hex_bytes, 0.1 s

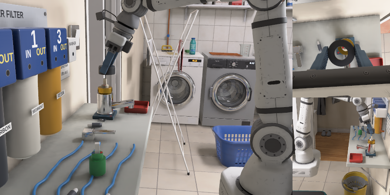R -128 140 908, -41 91 3, 8 1 100, 54. Camera 311, 1 25 97, 100 -3 0

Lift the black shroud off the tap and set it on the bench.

76875581D7FA80180898E
